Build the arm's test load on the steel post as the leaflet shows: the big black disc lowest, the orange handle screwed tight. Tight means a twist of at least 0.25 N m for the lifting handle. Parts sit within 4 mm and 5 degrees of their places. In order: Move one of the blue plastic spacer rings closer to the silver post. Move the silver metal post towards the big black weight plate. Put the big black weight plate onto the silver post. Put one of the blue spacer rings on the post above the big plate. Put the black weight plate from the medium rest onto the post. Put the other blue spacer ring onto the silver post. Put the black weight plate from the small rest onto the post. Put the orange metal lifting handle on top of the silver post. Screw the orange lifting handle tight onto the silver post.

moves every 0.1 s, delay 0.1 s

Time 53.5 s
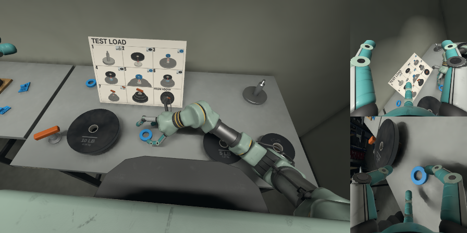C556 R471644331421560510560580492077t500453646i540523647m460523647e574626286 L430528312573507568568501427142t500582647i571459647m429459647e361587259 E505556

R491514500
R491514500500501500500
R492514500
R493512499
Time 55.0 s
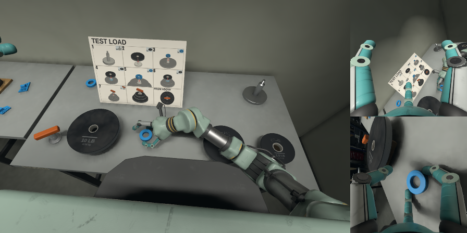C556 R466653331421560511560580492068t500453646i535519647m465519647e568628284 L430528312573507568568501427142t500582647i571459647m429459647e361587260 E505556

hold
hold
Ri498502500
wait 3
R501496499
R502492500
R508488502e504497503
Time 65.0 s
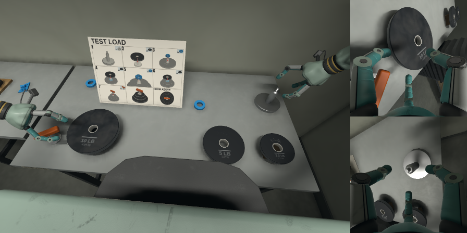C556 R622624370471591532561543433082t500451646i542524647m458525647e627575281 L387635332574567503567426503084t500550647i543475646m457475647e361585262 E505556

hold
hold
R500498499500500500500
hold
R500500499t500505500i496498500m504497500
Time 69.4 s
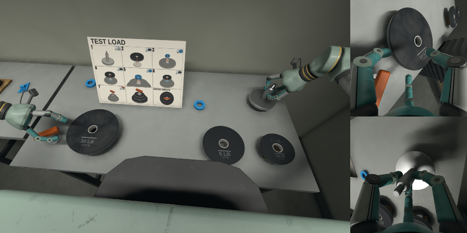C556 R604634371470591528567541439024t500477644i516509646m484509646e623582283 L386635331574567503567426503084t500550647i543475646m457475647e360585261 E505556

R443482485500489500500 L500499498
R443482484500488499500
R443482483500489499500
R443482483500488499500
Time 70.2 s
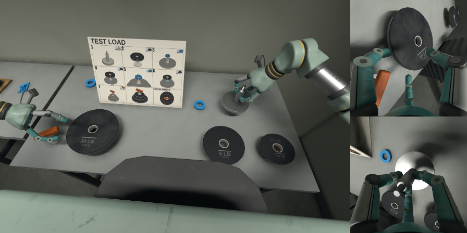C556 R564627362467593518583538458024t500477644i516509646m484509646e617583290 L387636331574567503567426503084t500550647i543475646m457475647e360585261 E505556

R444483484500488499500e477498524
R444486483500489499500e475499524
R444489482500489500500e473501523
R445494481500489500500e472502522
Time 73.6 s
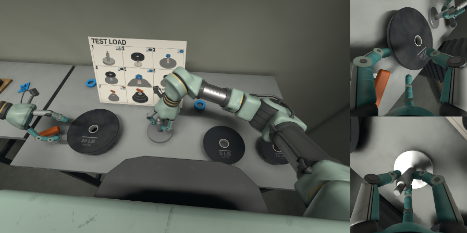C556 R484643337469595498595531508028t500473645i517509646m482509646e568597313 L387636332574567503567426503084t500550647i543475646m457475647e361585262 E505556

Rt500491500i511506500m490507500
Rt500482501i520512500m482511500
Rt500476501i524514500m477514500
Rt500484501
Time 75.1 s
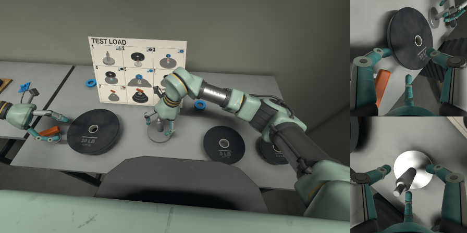C556 R485643337469595497595531508083t500450646i543524646m457525646e568597312 L387636332574567503567426503084t500550647i543475646m457475647e361585262 E505556

R500486498
R498477498
R494467499500500502500
R489459498500500504500
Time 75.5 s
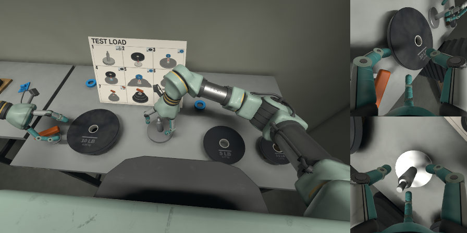C556 R484640337469595497595532508083t500450646i543524646m457525646e568595313 L387636332574567503567426503084t500550647i543475646m457475647e361585262 E505556

R480457497499500508500
R469461496499501511500
R458471496498501515500
R447483495498501519500
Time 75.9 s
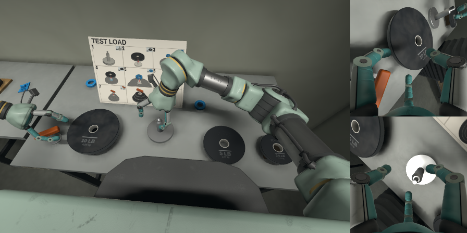C556 R477626337460592497592540507083t500450646i543524646m457525646e563590316 L387636332574567503567426503084t500550647i543475646m457475647e361585262 E505556

R442497494498502521500
R440508493499502522500
R444518494499502521500e465545473
R450526495499501519500
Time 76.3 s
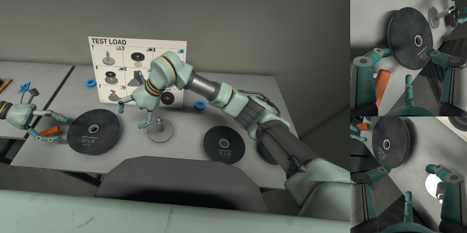C556 R457625335441580496580559505083t500450646i543524646m457525646e553601311 L387636332574567503567426503084t500550647i543475646m457475647e362585262 E505556

R459529496499501516500
R468527496500501512500
R479520497500501508500
R490511498501501505500
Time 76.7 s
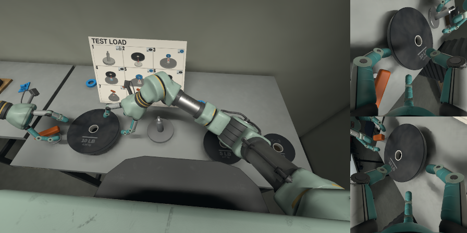C556 R444633335429570495570572503083t500450646i543524646m457525646e546610305 L388636332574567503567426503084t500550647i543475646m457475647e362585262 E505556

R497504499
hold
hold
hold
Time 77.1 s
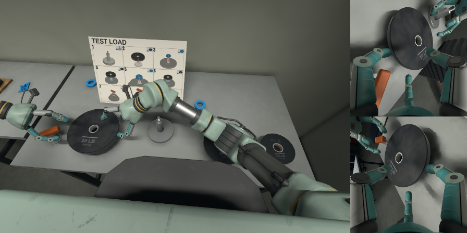C556 R441636334426567496567574503083t500450646i543524646m457525646e544613302 L388636332574567503567426503084t500550647i543475646m457475647e362585262 E505556

R500504498 L502504498
R500511498 L503511498
R499520498 L504521499
R498526499 L504527499
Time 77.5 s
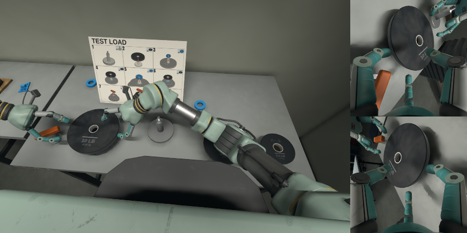C556 R441639334426567497567574503083t500450646i543524646m457525646e544614301 L388639332574567503567426503084t500550647i543475646m457475647e362587262 E505556

R496529499 L506529500
R494527499 L508527499
R490519498 L512519500
R487512497 L515511500
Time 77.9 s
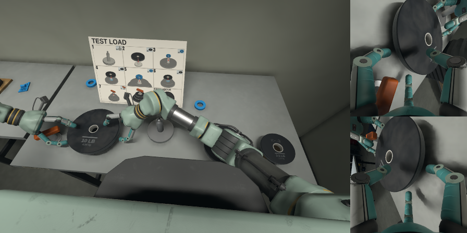C556 R439647334426567496567575503083t500450646i543524646m457525646e542617299 L390647332574567503567425503084t500550647i543475646m457475647e364591263 E505556

R484504497 L518504500
R483501497 L519501499e505511498
R485499498 L517499499500499500500
R488497499 L514498499
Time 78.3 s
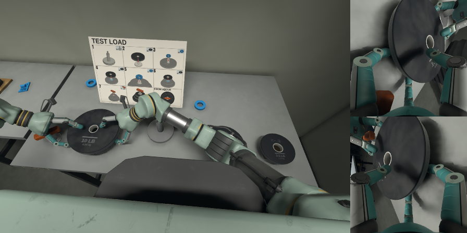C556 R433650334426567496567575503083t500450646i543524646m457525646e536616297 L396650332574567503567426503084t500550647i543475646m457475647e366595262 E505556

R494494499 L509494499
R497489499 L505490499
R500484499 L502484499
R501479499e502489511 L501479499
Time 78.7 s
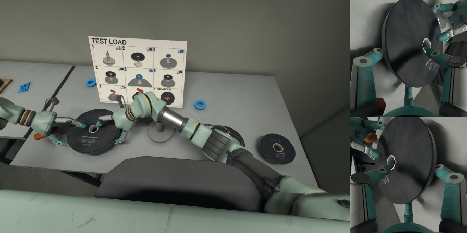C556 R431648334426567497567574503084t500450646i544526646m457526646e535615298 L398649332574567504567426503084t500550647i543475646m457475647e366596262 E505556

R501472499 L501473499i500501500
R503465498m501495500 L501466498i500504500m500504500
R506459498i498494500m502493500 L504459498i499506500m502506500
R512457498i497493500m501490500 L509457498i497508499m503508499
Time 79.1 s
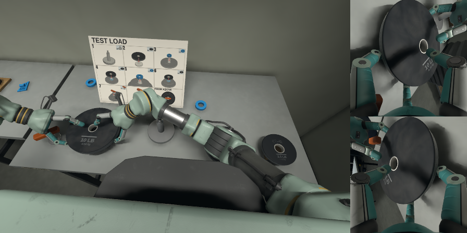C557 R432643333425567496567575502090t500450646i545532647m456533647e537613298 L399644331575566503566425504091t500550647i544468647m456467647e366593259 E505556

R520459499500499499500i497491500m501488500 L518458498501499502500i497509499m503510499
R529460501500498499500i496490500m502487500 L526461500i498513499m504512499
R538462502m502486499 L535463501501498502500i498514499m504513499e501501501
R546464503500497499500i495488499m504487499 L544465501501498501500i498515499m505514499e504507503
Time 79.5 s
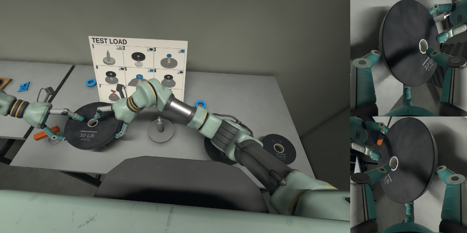C557 R439632334425566496566575504090t500450646i545531647m456531647e545609304 L406632332575566503566425505090t500550647i544468647m456467646e364590258 E505556

R551466502500497499500i495487499m504487499 L549465500501497501500i496513499m505515499e506511505
R552466502500497499500m503486499 L551466499501497501500i496514499m505516500e507510509
R550468501500497499500i495486499m503485499 L549467499501497501500i496515498m505516499e507510512
R545469501500497499500i494485499m503485499 L545470499501497501500i497515498m505517499e508509514
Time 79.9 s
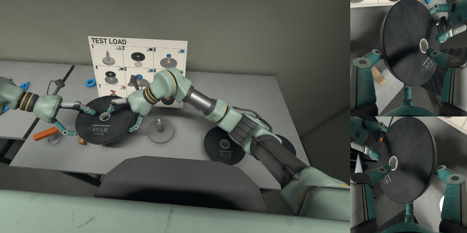C557 R455624335425566494566575505088t500450646i545530646m457530647e559607306 L421624332575566505566425507088t500550647i543470647m456470646e366594259 E505556

R537473501500497499500i494484499m503484499 L537474499i497516498m505518499e507507515
R528478500i494484498m503483498 L528479499501498501500i498516499m505519499
R517483499i494483498m503482498 L517485498
Ri494483499m503482498 L509490498i499515499m505518499
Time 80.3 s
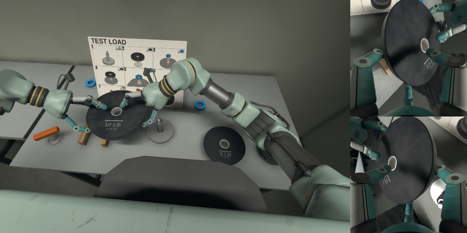C557 R464619336425566493566575507086t500450646i544528646m457528646e566604307 L431618332575566507566425508085t500550647i542474646m456473646e367596261 E505556

Rm503483498 Li499514498
Ri494484499m503483498 Lm505517498
hold
hold
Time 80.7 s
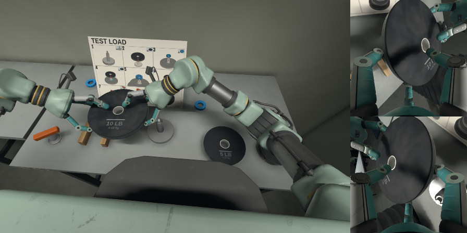C557 R466618336426566493566575507084t500450646i544525646m457525646e568603307 L432618332575566507566425508084t500550647i543475646m456475646e368597262 E505556

R507493497500499499500 L510493498m505517499
R515493498 L518494499501499501500
R527494499500498499500 L530495499501498501500i499514499
R535494500500498500500m503485499 L539495499
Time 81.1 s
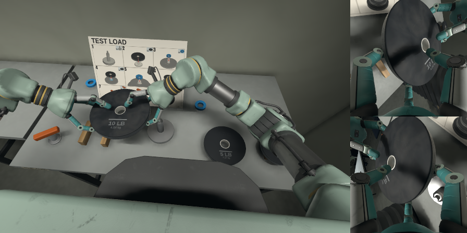C557 R470618336426567492566575507084t500450646i544525646m457524646e572603307 L436618332575566507566425508084t500550647i543475646m456475647e369598263 E505556

R542495501500497500500e527496496 L545495499501497501500m506517498e518519520
R544495501500497500500i494486499 L547495499501497501500e521520522
R544495501500497499500 L548496500501497501500e523521524
R543494501500497499500 L547496500501497501500e524519525
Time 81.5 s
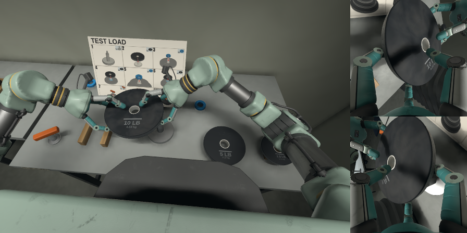C557 R483619337426566490566575509084t500450646i544525646m456525646e581603303 L449619332574566509566425510084t500550647i544475647m457475646e374605268 E505556

R542495501 L546497500501497501500
R540497500500497499500 L543498500501497501500
R532501499 L535502499m504516499
R522505499 L526506499
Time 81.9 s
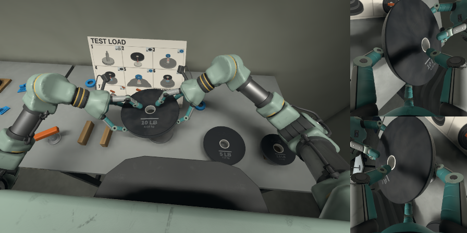C557 R495620338426567488566575510084t500450646i544525646m456524646e589601301 L461620333574567511566426512084t500550647i544476647m457475646e380609273 E505556

R511509498m504486499 L515511499i498512499
R504513497i494487499 L507514499
R500515497 L503516499m504515498
R499516496 L502517498
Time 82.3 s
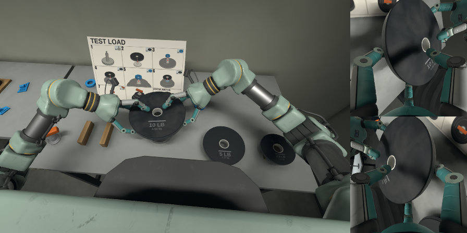C557 R500626339426566488566575511084t500450646i544525647m456524647e593603298 L466626333574567511566425512084t500550647i544476647m457475647e383614273 E505556

R499516497 L503517498
R499517497m504486499 L503518498i497511498
R499519497 L503519498e508510494
R499520496m504487499 L502522499
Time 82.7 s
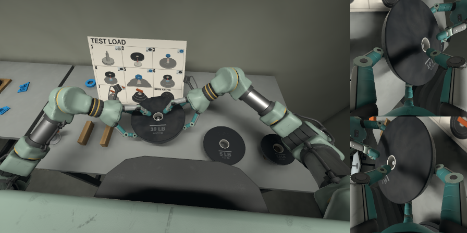C557 R500634339426566488566575511084t500450646i544525647m456525647e592606296 L466633333574567511566425512084t500550647i544476646m457476647e384616270 E505556

R499523496 L502524499
R499525496 L502526499501499501500i497511499m504514498
R499526497i493487499e490512495 L502527498m504514498
R499526497 L502527498
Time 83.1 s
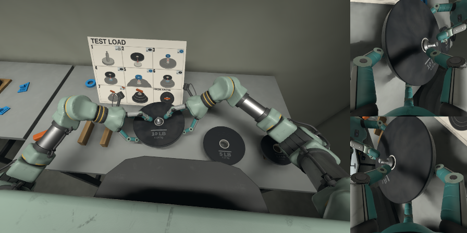C557 R500642339426566488566575511084t500450646i544525647m456525647e591609294 L466642333574566511565425512084t500550647i543476646m457475646e386619267 E505556

R499522497i493488499 L502524498
R499518496 L502519498
R499511496 L502512498i498510499
R499505496m505487498 L502506498
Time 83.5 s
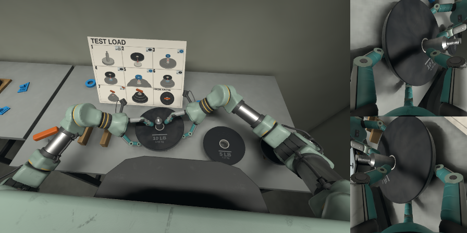C557 R500652339426566488566575511084t500450646i543525647m456525647e589613291 L466652333574566512565425512084t500550647i543476646m457475646e388622264 E505556

R499500496
Rm505489499 Lm504514499
Lm504512500
Ri494491498m505491499 Li498507500
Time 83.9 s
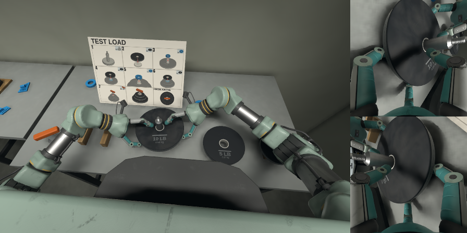C556 R500653340426567488566575511082t500450646i543522646m457522646e588614291 L465653334574566512565425512082t500550647i543478646m457477646e389622264 E505556

Ri494492499m505492499 Li498506500
Ri494493499 Lm504510500
R499498496t500502500i495498500m505498500 L502498497i499505500
R502497497t500507500i490496500m510497500 L500498497m504509500
R506498498t500511499i484493498m516494498 L496498496i499504500
R512498499t500512498i481490497m519491497 L491498496
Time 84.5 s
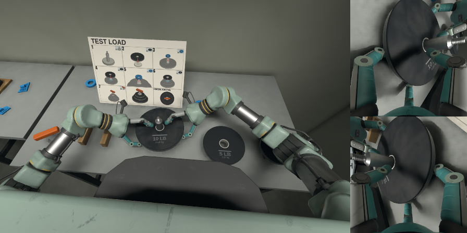C556 R500653340426566488565575511080t500454646i543524646m457523646e588614292 L465653333574566512565425512082t500550647i543478647m457478646e388622264 E505556

R517497501t500497500i498500500m502500500 L486496495i498502500m503507500
R523494504500501499500t500493501m500502500 L481492495i498501500e490493496
R529490511500502499500i500503500m498504500 L477485495501500501500i499500499m503504499
R535485519500505499500i500503500 L476476494501500500500i499500499m503504499
